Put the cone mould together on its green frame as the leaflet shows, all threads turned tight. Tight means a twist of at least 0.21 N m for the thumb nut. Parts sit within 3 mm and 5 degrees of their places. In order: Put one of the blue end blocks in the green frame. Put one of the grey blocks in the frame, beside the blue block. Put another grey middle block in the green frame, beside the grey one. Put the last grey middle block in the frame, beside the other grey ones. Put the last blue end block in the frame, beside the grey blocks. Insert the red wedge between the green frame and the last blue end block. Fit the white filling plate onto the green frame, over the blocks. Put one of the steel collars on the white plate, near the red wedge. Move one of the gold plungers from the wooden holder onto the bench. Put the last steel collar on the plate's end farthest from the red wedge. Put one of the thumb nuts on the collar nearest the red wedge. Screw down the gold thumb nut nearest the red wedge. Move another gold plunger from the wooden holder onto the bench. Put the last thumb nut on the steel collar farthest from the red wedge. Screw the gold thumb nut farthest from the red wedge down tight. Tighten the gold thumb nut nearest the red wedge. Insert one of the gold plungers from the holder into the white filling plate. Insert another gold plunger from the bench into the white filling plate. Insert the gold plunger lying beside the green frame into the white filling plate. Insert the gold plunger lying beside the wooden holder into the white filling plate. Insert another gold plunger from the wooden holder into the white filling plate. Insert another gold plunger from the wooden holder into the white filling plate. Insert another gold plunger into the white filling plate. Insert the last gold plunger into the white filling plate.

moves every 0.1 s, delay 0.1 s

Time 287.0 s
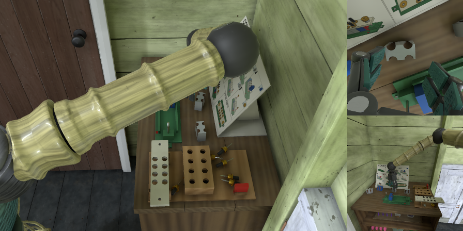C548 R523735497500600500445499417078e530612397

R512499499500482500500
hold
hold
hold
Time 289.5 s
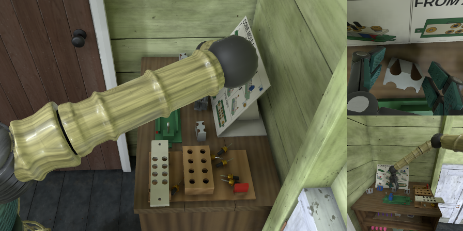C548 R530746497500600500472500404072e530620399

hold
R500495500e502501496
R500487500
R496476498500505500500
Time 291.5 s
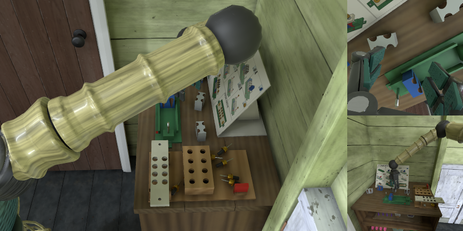C548 R515729491500600500432500426078e528601395

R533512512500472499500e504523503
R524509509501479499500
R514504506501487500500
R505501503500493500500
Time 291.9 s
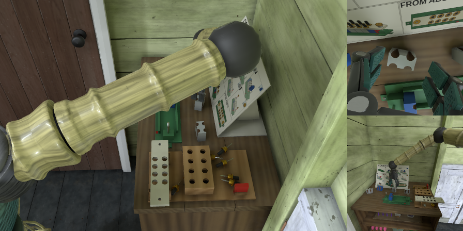C548 R528734496500600500464500407078e530610396

R500499501
hold
hold
R500507500
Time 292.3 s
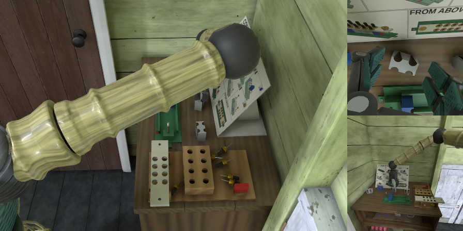C548 R529734497500600500470500404078e530611396

R500516500
R499523500
R499524500
R499519500501500499500
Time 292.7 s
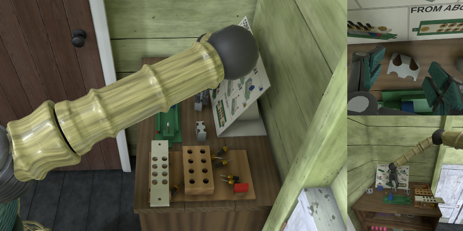C548 R530740497500600500470500405078e529614399

R500512499
R499504500e501505500
R499500500
hold
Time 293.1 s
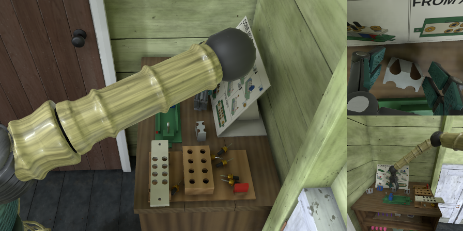C548 R530746497500600500470500405078e529617400

hold
R500500500500500500471
hold
R499499500
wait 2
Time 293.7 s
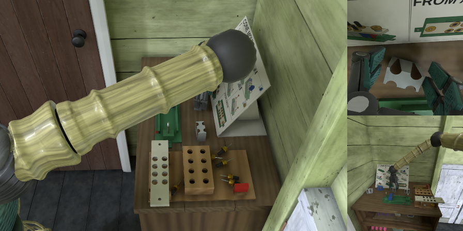C548 R530746497500600500470501405078e529617400

hold
hold
hold
R500498500
R500491500
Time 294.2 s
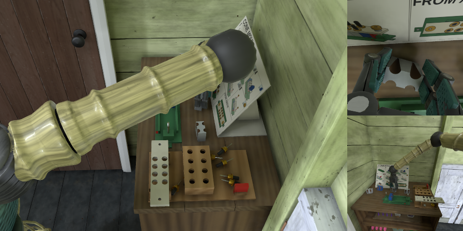C548 R530746497500600500470500405058e529617400

R498482500500502500500
R492470497500508500500
R484463494500516500500e501475488
R470464489500526500500e500471487
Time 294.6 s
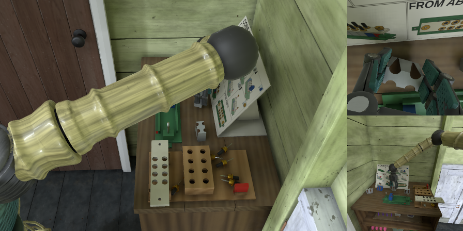C548 R529740496500600500465501406058e529613398

R457470484500534500500e495466493
R451480482500538501500e482454508
R451489482499539501500e469445522
R456495484499540501500e467454526
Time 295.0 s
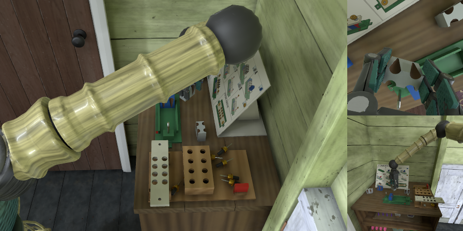C548 R513728491500600501427501432058e526597396

R461502485499542500500e472467523
R470507487500538500500
R481507492500526501500
R490504497500515501500
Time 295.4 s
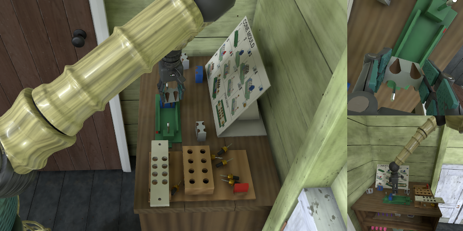C548 R496728484501600500401501484058e514581406

R495501498
hold
R500499500500500500500
R500499500
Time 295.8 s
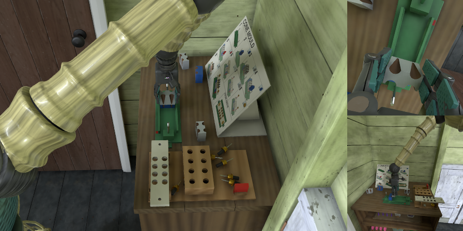C548 R494729483500600500400500498058e511580408

R500503500
R499510500
R499518500
R499523500e499515512
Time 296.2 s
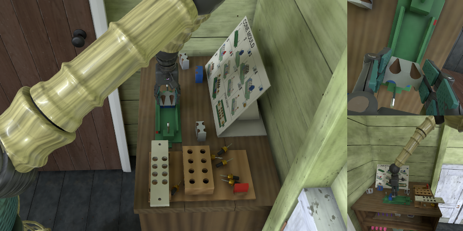C548 R494731484500600500400500498058e511581410

R499524500e500517512
R500520501500500500500e499514510
R500513501e499511508
R498508503e499508506
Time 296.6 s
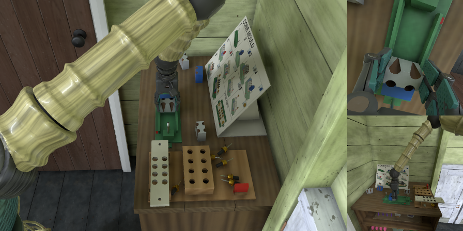C548 R494741484500600500400500498058e511587415

R498504504e499504504
hold
hold
R500499500
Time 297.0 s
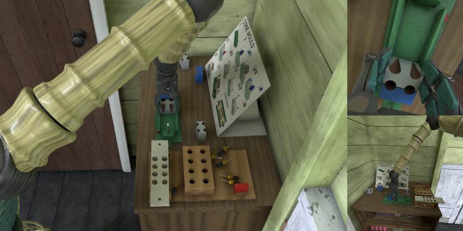C548 R494744485500600500400500498058e511590416

hold
hold
hold
R499500500500500500520
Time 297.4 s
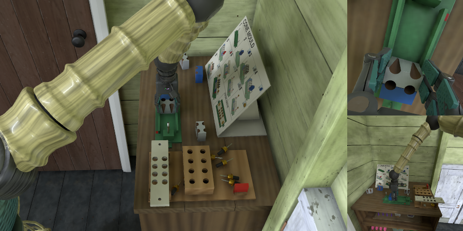C548 R494744485500600500400500498058e511589416

hold
hold
hold
R500499500
R500494500
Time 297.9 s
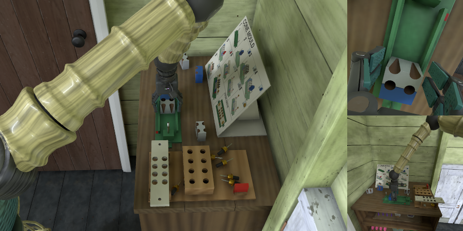C548 R494744485500600500400500498078e511589416

R500487500
R501480499500504500500
R503476496500509500500
R512480487500519500500e502482485
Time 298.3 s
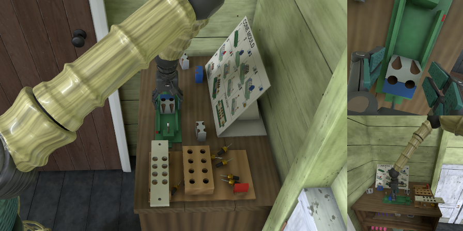C548 R494739485500600500400500500078e511586414

R523491477500531500500e504484483
R532499469500540500500e503486484
R537503465500545500500e503487484
R536503466499546500500e501488487
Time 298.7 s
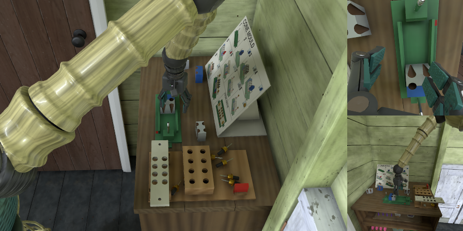C548 R503734476500600500409500541078e511579407

R532501469499546500500e498487492
R527499474499545499500e495487496
R521498478500542499500
R515498485500532500500
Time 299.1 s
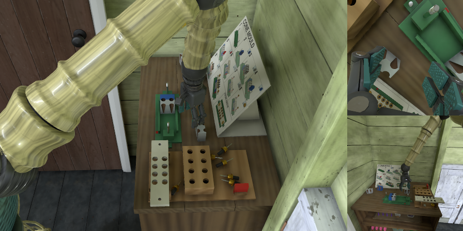C548 R517735462500600500456500590078e511573403

R509498491500521500500
R504500496499511499500
R501500499
hold
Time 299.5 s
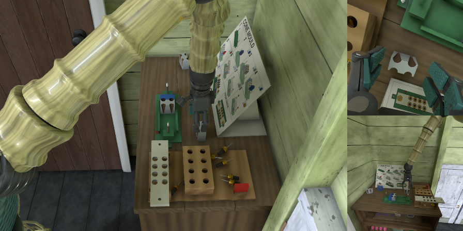C548 R522734458500600500490500599078e509571403

hold
hold
hold
R499500500
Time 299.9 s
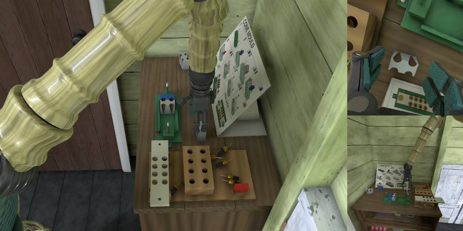C548 R522734457500600500490500600078e509571404

hold
hold
R500508499
R499516500
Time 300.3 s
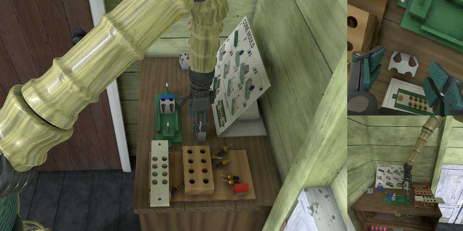C548 R522734458500600500490500599078e509571404

R499523500500501501500
R499523501
R500519499
R499511500e502509505
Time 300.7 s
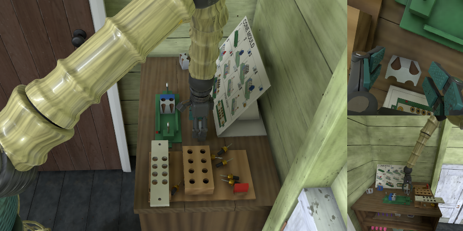C548 R522743457500600499491500600078e510577408

R499504501e501504502
R499501500e500501501
hold
hold
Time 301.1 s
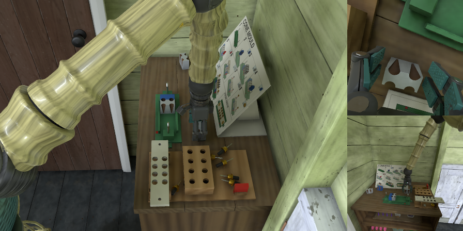C548 R522746458500600500491500600078e511580410

R499499500500500500470
R499499500
hold
hold
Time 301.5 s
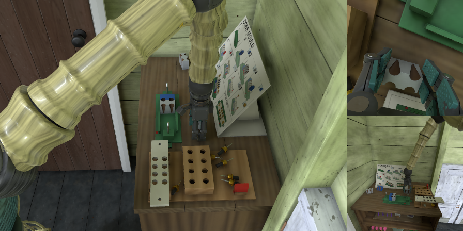C548 R522746457500600500491500600058e511579409

R500499500
R500492500
R499484500
R498477502500494499500e499485488
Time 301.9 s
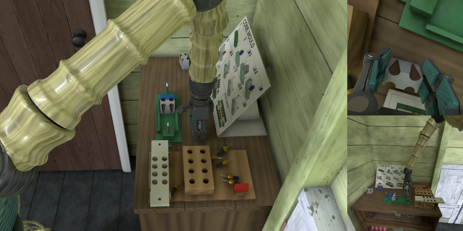C548 R522745457499600500491500600058e510579409

R495474505500486499500
R488476509500475500500
R481479513500464500500
R474480514500458500500e504494488
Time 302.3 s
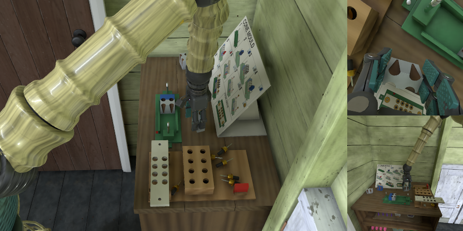C548 R519735460500600500464500593058e511573403

R469479515500455500500e505496488
R466482515500454500500e504499492
R466488517500455500500e503504498
R468497519500458500500e503511506
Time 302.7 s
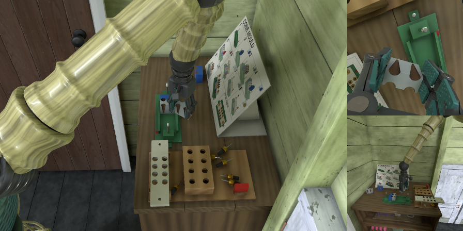C548 R505727467501600500413501550058e512571399

R472504520500462501500e503515511
R480507516500472501500e502514511
R487506511501483500500e501510508
R493502505501492500500e501505503
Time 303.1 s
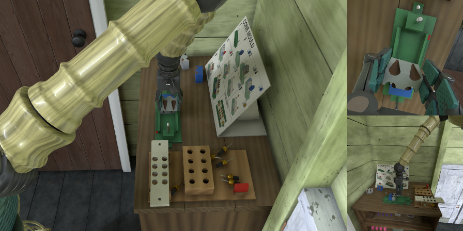C548 R495729474500600499400500503058e512576403

hold
R500499500
hold
R500500500500500500500
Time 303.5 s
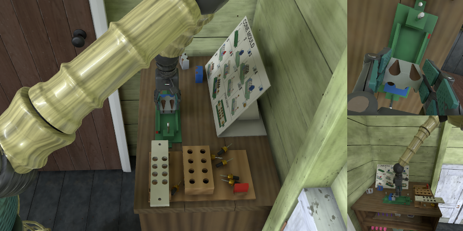C548 R494729475500600500400500498058e513577404

R499499500
R499503500
R499510500
R500519500
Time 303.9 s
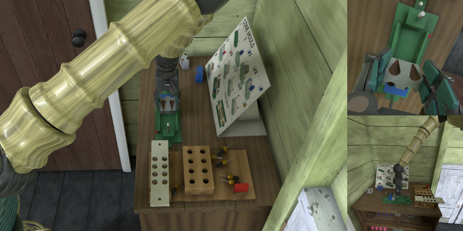C548 R494731475500600500400500498058e513578405

R500525500
R499525501
R499519501e500514510
R499512502
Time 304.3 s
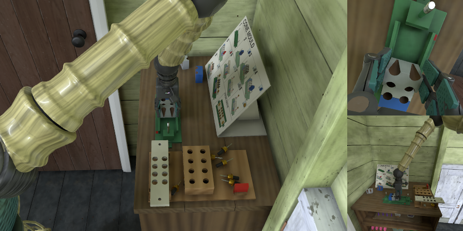C548 R494741476500600500400500498058e512583411

R500507503
R499504503
hold
hold
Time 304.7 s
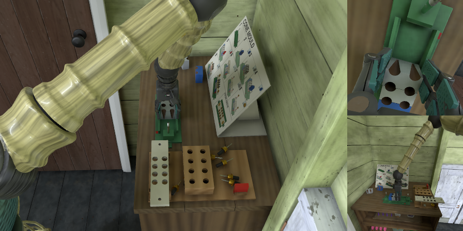C548 R494744477500600500400500498058e512587413

hold
R500499500
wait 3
R499500500500500500520
hold
